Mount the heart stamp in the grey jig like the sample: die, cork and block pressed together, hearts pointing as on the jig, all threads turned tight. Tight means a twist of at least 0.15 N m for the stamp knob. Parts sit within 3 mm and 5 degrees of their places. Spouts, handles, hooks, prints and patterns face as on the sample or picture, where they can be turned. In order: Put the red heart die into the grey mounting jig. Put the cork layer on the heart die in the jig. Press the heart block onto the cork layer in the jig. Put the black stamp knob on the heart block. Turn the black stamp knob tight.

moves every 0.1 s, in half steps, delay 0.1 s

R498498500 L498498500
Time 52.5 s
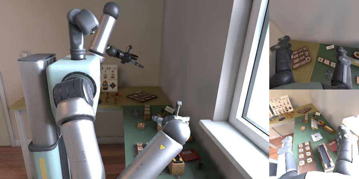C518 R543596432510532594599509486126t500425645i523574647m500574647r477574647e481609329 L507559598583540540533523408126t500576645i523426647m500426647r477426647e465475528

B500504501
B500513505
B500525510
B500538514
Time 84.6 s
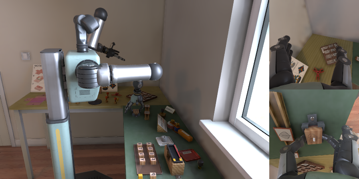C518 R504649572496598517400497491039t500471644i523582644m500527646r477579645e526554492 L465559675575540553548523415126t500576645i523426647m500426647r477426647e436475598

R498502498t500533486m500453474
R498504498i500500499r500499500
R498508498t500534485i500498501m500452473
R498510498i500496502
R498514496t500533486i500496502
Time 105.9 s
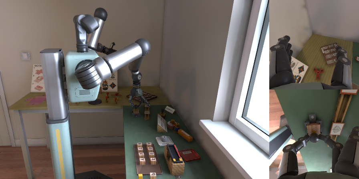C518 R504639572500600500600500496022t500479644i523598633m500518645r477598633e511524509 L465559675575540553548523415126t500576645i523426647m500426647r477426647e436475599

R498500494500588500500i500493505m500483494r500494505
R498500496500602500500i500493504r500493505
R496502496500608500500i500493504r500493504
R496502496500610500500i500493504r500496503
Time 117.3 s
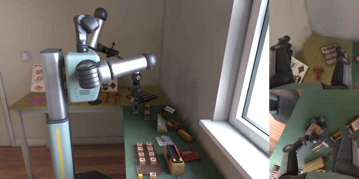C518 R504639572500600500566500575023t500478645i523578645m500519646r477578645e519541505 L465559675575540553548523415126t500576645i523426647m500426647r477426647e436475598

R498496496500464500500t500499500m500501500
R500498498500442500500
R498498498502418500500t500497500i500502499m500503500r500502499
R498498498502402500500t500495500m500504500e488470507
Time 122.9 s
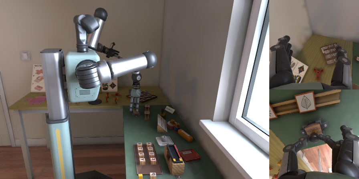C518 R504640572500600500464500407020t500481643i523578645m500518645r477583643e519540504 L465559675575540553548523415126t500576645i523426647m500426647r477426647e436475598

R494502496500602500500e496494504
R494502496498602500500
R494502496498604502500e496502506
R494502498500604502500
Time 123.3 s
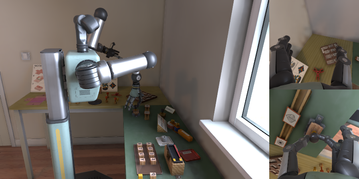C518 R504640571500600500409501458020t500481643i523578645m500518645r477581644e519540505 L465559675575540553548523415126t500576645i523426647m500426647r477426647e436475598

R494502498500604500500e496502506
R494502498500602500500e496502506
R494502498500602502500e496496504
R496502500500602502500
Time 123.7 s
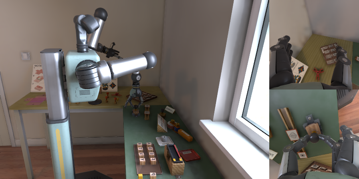C518 R504640571501600500406501535020t500481643i523578645m500518645r477581644e519540505 L465559675575540553548523415126t500576645i523426647m500426647r477426647e436475598

R496502500500602500500e498504504
R496502500502602500500e498502504
R496504500502602500500e498498502
R498502500502602502500e502506498
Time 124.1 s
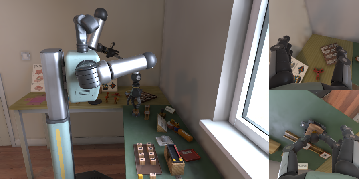C518 R504640571501600500457500590020t500481643i523578645m500518645r477581644e519540505 L465559675575540553548523415126t500576645i523426647m500426647r477426647e436475599

R498502500500604502500e498504504
R498504500500604500500e500508502
R498504500500600500500
R498504498500582500500e500508502
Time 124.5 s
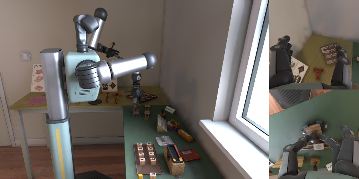C518 R504640572500600500533500594020t500481643i523578645m500518645r477581644e519543505 L465559675575540553548523415126t500576645i523426647m500426647r477426647e436475598

R500504498500560500500e498494502
R498504498500534500500
hold
hold
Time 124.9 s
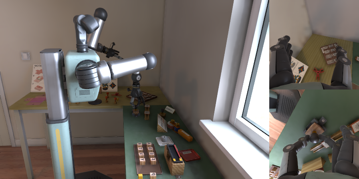C518 R504640572500600500566500575020t500481643i523578645m500518645r477581644e519542505 L465559675575540553548523415126t500576645i523426647m500426647r477426647e436475598

R500500498t500518493m500471487r500499500
R498498498500494500500t500506498m500489497
R498498498500490500500t500499500m500500501r500501500
R498496498500482500500m500501500r500501500
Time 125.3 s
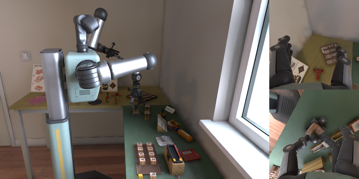C518 R504640572500600500563500577022t500479644i523578645m500519646r477581644e519541505 L465559675575540553548523415126t500576645i523426647m500426647r477426647e436475598

R498496498500464500500
R498498498500442500500t500500499m500500499e492480506
R498498498500418500500t500498499m500502499
R498498498500402500500t500497500m500503500
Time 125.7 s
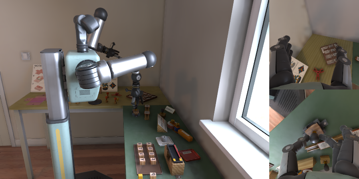C518 R504639572500600500526500596025t500478643i523578645m500521646r477581644e518537506 L465559675575540553548523415126t500576645i523426647m500426647r477426647e436475598

R498498498500394502500t500497500e486468507
R500498498500392502500m500501500
R500498496500392500500t500499500
R498498496502392500500t500498501i500511494m500501501r500510494e481466511
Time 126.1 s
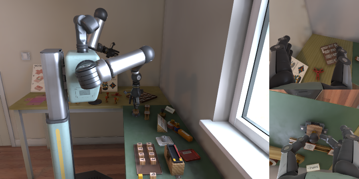C518 R504639572500600500449500586030t500476644i523578645m500523646r477581644e515531507 L465559675575540553548523415126t500576645i523426647m500426647r477426647e436475598

R498498498500392500500t500498501i500514492m500502501r500512493
R498498498500392500500t500498501i500518490r500512492e488484509
R500498496500392500500t500498501i500514491r500509493e502502500
R500498496500392500500i500510493m500501500r500505496
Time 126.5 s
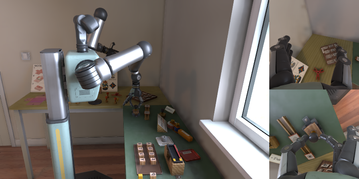C518 R503639571500600500402500522033t500474645i523597634m500525646r477593637e512526508 L465559675575540553548523415126t500576645i523426647m500426647r477426647e436474599

R500500496500392500500i500505495r500506495e498502502
R498498498500390500500r500506495e500502500
R498498498500392500500r500505496e500502500
R500498498500394500500r500505496e502504500
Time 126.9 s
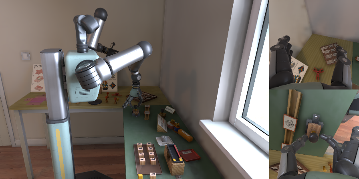C518 R503639571500600500417500444035t500473645i523601630m500525647r477595636e512526508 L465559675575540553548523415126t500576645i523426647m500426647r477426647e436475598

R500498496500392500500i500501499e500502502
R500498498500392500500r500504497e500502502
R498500498500392500500r500504496e502506500
R498498498500394500500
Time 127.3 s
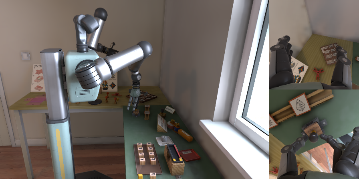C518 R504639571500600500484500401035t500473645i523602629m500525647r477600632e512526508 L465559675575540553548523415126t500576645i523426647m500426647r477426647e436475598

R500498496500414500500e500500500
R500498496500436500500
R500500498500466500500r500501499
hold
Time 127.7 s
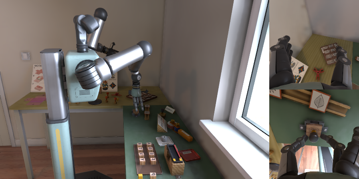C518 R504639571500600500532500405035t500473645i523602629m500525647r477602629e512525509 L465559675575540553548523415126t500576645i523426647m500426647r477426647e436475598

R498498498
hold
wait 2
R500498498500502500500t500504500m500497500
R500498498500504500500t500507500m500493500
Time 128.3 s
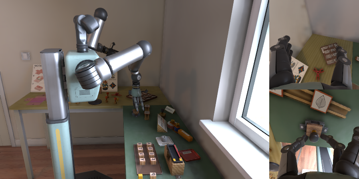C518 R504639571500600500532500405035t500473645i523602629m500525647r477602629e512525509 L465559675575540553548523415126t500576645i523426647m500426647r477426647e436475598

R500498498500506500500t500510500m500490500
R500500498500510500500t500504499i500500501m500495499r500500501
R500502498502522500500t500511496i500498502m500484494r500497503
R500504496502534500500t500520491i500495504m500471485r500494505
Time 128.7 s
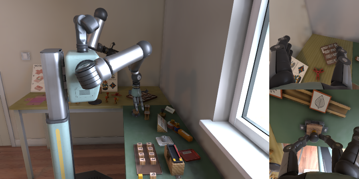C518 R504639572500600500526500403023t500479645i523603629m500520647r477603629e512526508 L465559675575540553548523415126t500576645i523426647m500426647r477426647e436475598

R500502496500552500500t500526487i500494505m500463479r500494505
R500502498500566500500t500525488i500494505r500494505
R500502498500562500500t500526488i500494505r500494505
R498502496500556500500i500493505m500463480r500493505
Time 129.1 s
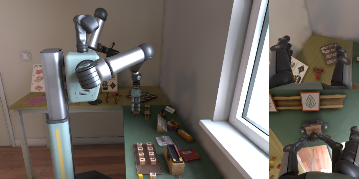C518 R504640572500600500485500401020t500481644i523596634m500518645r477596635e515531507 L465559675575540553548523415126t500576645i523426647m500426647r477426647e436475598

R498502496500554500500t500525489i500493504r500493505
R498502496500552500500i500493504r500493504
R498502496500532500500i500493504r500494504
Ri500493504r500495503
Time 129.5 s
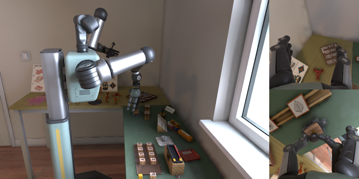C518 R504640572500600501450500414020t500481644i523588640m500518645r477588640e517534506 L465559675575540553548523415126t500576645i523426647m500426647r477426647e436475598

Ri500493504r500495503
Ri500493503r500497501
R498502496500506500500
R498502496500538500500r500498501
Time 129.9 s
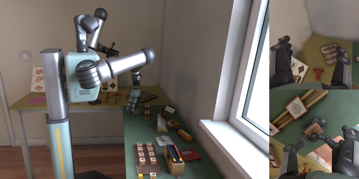C518 R504640572500600501447501415020t500481644i523580644m500518645r477582643e517534506 L465559675575540553548523415126t500576645i523426647m500426647r477426647e436475598

R498502496498572500500i500499501r500496501
R498502498498588500500
R496502498500586500500
R496502496500554500500
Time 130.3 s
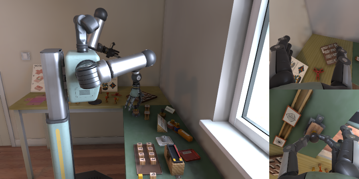C518 R504640572500600500412500453020t500481644i523578645m500518645r477578644e519540505 L465559675575540553548523415126t500576645i523426647m500426647r477426647e436475598

hold
hold
R496502496500500500500
hold
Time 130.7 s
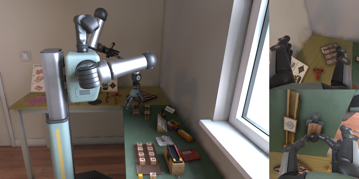C518 R504640572500600500405500468020t500481644i523578645m500518645r477578644e519541505 L465559675575540553548523415126t500576645i523426647m500426647r477426647e436475598

hold
R498504498500538502500e498504504
R498504498500576502500e498504504
R496504498500590500500
